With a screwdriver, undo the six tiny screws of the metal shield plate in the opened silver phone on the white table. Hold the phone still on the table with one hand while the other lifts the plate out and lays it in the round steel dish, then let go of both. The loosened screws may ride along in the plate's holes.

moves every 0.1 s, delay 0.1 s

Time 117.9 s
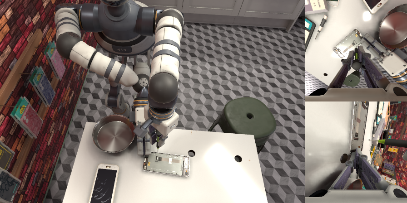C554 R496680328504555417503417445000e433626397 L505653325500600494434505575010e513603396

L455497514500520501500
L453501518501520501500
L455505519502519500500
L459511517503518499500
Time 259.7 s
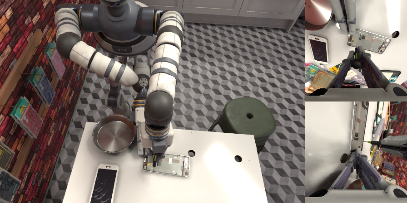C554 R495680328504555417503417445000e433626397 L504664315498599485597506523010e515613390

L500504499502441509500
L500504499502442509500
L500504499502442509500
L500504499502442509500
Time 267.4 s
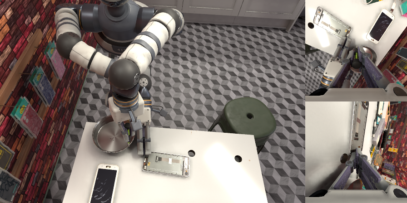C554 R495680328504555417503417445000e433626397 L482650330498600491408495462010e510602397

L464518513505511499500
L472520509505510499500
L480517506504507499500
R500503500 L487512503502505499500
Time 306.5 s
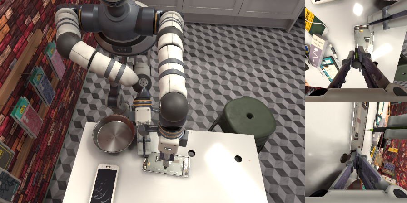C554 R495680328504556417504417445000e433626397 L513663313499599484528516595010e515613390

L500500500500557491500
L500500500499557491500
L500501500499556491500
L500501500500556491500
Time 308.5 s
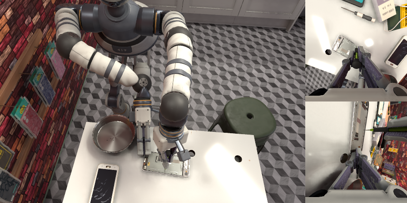C554 R495680328505556417504417445000e433626397 L513663314499599485405494469010e522613389

L500503500500514498500
R500504500 L500503500
L500504500
hold
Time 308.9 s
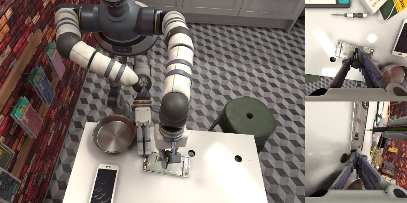C554 R495680328505555417504417445000e433626397 L514664314499599484401497489010e523613389

hold
L500504500501478503500
L500504500501457507500
L500504500501447508500
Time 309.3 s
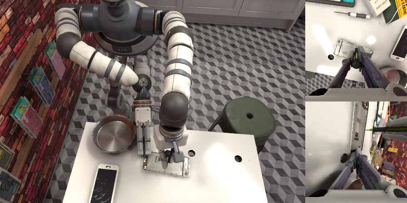C554 R495680328505555417503417445000e433626397 L513664314499599484404494471010e523613389

L500504500501444509500
L500504500501444509500
L500504500501444509500
L499504499502445508500
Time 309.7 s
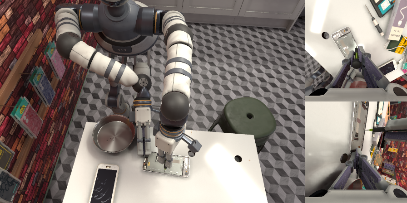C554 R495680328505555417503417445000e433626397 L513664314498599484453485413010e522611390

L499504499502444508500
L499504499501445508500
L500504499501444508500
L500504499501444509500
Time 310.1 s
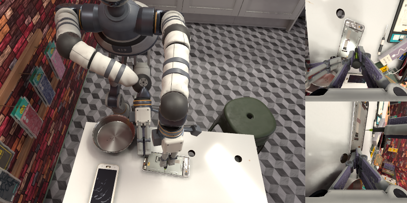C554 R495680328504555417503417445000e433626397 L513664314499599484529485406010e520612390

L500504499501445509500
L500504499501444508500
L500504499502445508500
L500504499501444509500
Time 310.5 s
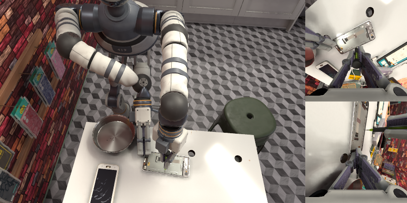C554 R495680328505555417503417445000e433626397 L513664314499599484588493453010e518612390

L500504499501444509500
L500504499501444508500
L500504499502445508500
L501504499501444509500
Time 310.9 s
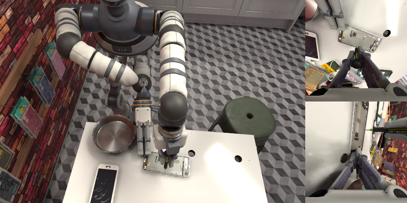C554 R495680328504555417503417445000e433626397 L513664314499599484596506529010e517612390

L501504499501448508500
L501504499501467505500
L500504499501486502500
L500502499
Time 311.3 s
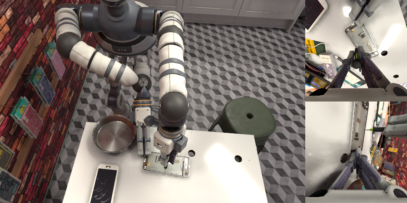C554 R495680328505555417503417445000e433626397 L513664313499599484564513576010e516613390

L500500499
L500499499
L500497500
R500503500
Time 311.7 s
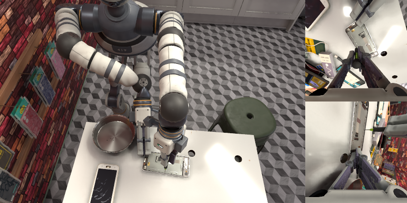C554 R495680328504555417503417445000e433626397 L513663313499599484563513577010e516614389

hold
hold
L500501499500521497500
L500502499500543493500
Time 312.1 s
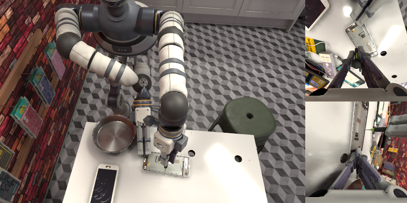C554 R495680328504556417504417445000e433626397 L513663313499599484564513575010e516614389

R500504500 L500502500499554491500
L499501501499554491500
L500500501500554492500
L500500500500555492500
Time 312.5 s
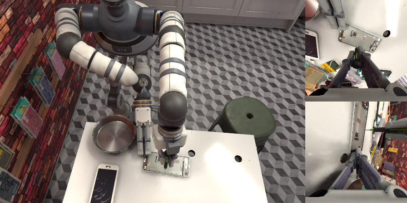C554 R495680328504555417504417445000e433626397 L513663314499599484599503511010e517613390

L500500500500554492500
L500500500499554491500
R500503500 L501501500499554491500
L501500500499555491500
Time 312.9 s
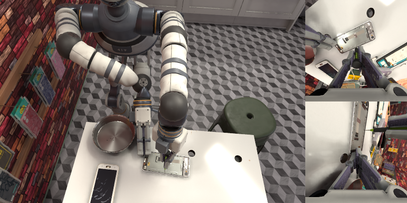C554 R495680328505555417503417445000e433626397 L513663314499599484579491439010e518613390

L501500500500555491500
R500504500 L500500500500554491500
L500501500500554492500
L501500500499554492500
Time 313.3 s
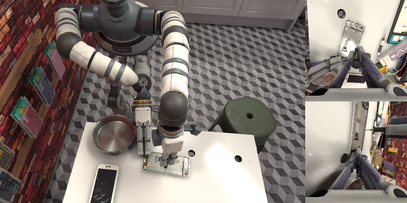C554 R495680328505556417504417445000e433626397 L513663314499599485512485402010e519613390

L501500499499555492500
L501500499499555491500
L501501499500554491500
L501500499500554491500
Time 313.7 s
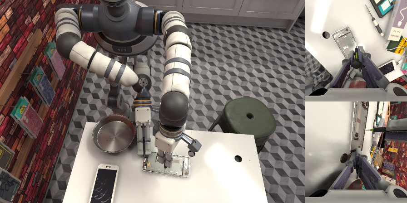C554 R495680328505555417504417445000e433626397 L514663314499599484438487422010e521612390

R500503500 L500501499500554492500
L500502499499551492500
L500503499499533495500
L500502499
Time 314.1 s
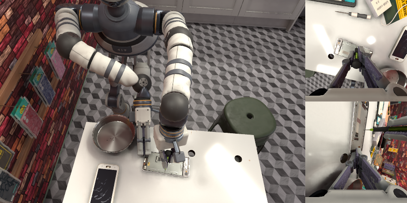C554 R495680328505556417504417445000e433626397 L514664314499599484401497484010e522613389

L500503499500502500500
L500504500
R500504500
hold
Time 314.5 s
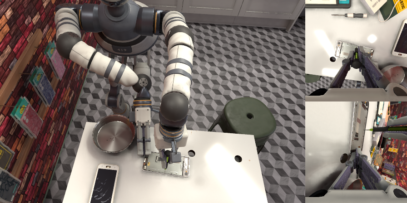C554 R495680328504556417504417445000e433626397 L514664314499599484401497489010e523613390

L500504499
hold
hold
L500504500501477504500
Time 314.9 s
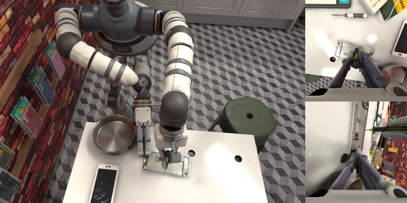C554 R495680328505555417503417445000e433626397 L514664314499599484401497489010e523613390

L500504500501455507500
L499504500501443509500
L499504500501443509500
L499504500501441509500
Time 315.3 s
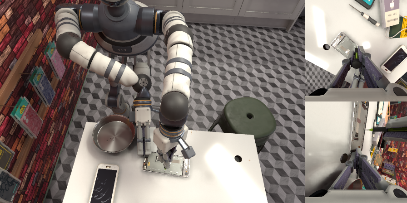C554 R495680328505555417503417445000e433626397 L514664314499599484425488435010e522612390

L499504500501442509500
L499504499501442509500
L499504499501442510500
L499504499501442510500
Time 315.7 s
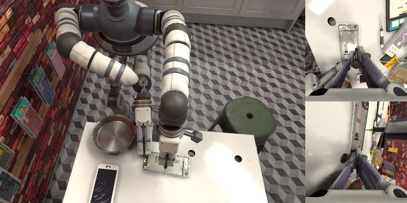C554 R495680328504555417503417445000e433626397 L513664314499599484497484401010e520611390

L499504499501442509500
L499504498502442509500
L499504498502441509500
L500504499501442509500
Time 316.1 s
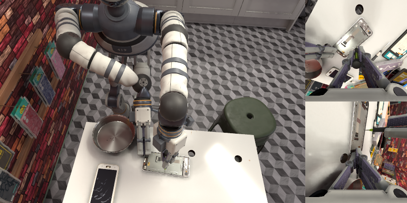C554 R495680328504555417503417445000e433626397 L513664314499599484571490431010e518612390

L500504499500442509500
L500504499501441509500
L500504498501441509500
L500504498501442509500
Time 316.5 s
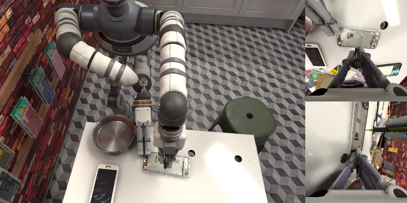C554 R495680328504555417503417445000e433626397 L513664314499599484600502505010e517612390

L501504498501443509500
L501504498501441510500
L501505499501441509500
L501505499501442509500
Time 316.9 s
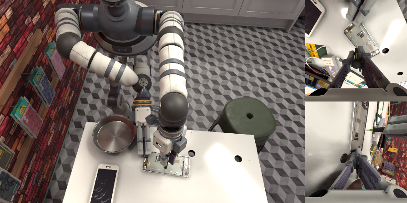C554 R495680328504555417503417445000e433626397 L513664313498599484564513576010e516613390

L501505499501442509500
L501505499501442509500
L501505499502442509500
L501505499502442509500
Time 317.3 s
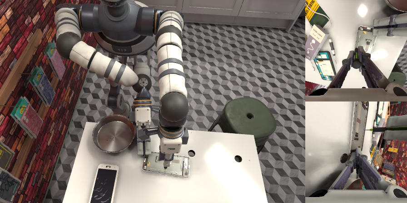C554 R495680328504555417503417445000e433626397 L513664313499599484488516598010e515613390

L501505500501442509500
L500505500501442509500
L500504500501445508500
L500502500501464505500
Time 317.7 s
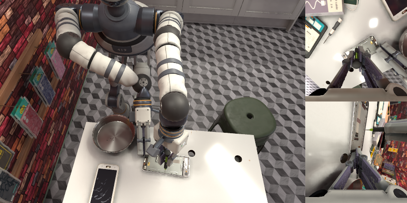C554 R495680328504555417503417445000e433626397 L514664313499599484419509558010e514613390

L500499500501489502500
L500499499501519497500
L500499499500543493500
L500500499499554492500
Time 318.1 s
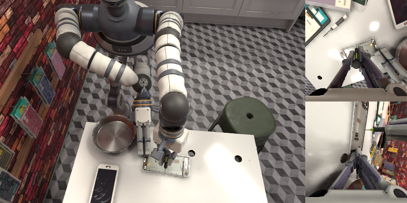C554 R495680328504555417503417445000e433626397 L513663313499599485419508558010e514614389

R500503500 L500500499499556492500
L499500499500557491500
L499500499500558491500
R500504500 L499500500500557491500
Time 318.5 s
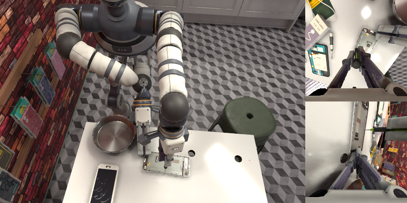C554 R495680328504556417504417445000e433626397 L513663313499599485487515598010e515614389

L500500500499557491500
L499501500499557491500
L499501500499557491500
L499501500500556491500
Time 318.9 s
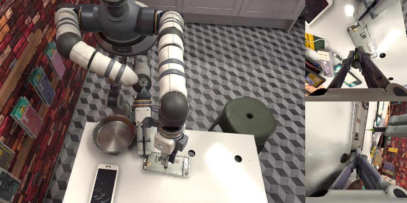C554 R495680328504555417504417445000e433626397 L513663313499599484564513576010e516614389

L500500500500557491500
L500500500500557491500
L500501501499557491500
R500503500 L500501501499557491500
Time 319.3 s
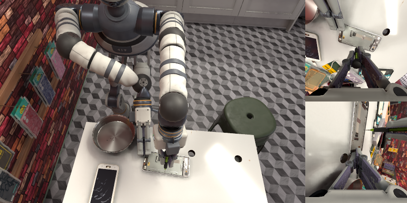C554 R495680328504555417504417445000e433626397 L513663313499599485600502506010e517614389

L500500500499557491500
L500499500500556491500
R500504500 L501500500500557491500
L501501500500557491500
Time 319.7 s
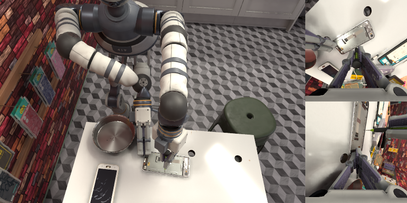C554 R495680328504556417504417445000e433626397 L513663314499599484573490432010e518612390

L501501500499557491500
L501500500499558491500
L501500500499557491500
R500503500 L501501499500556491500
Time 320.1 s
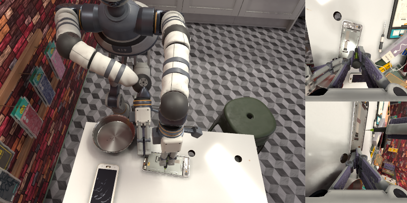C554 R495680328505555417504417445000e433626397 L513663314499599484498484401010e520612390

L500501499500557491500
L500500499499557491500
L501500499499557491500
L501500499499557491500
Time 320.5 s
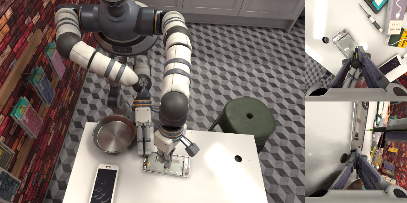C554 R495680328505556417504417445000e433626397 L513663314499599484426489434010e521613390

R500504500 L500501499500553492500
L500502499500535495500
L500503499
L500504500
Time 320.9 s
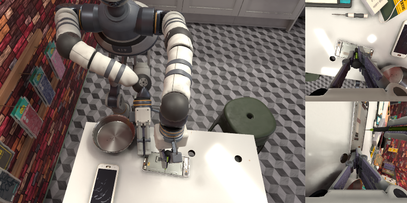C554 R495680328505555417504417445000e433626397 L514664314499599485401497488010e522614389

L500504500
L500505500500500500500
hold
hold
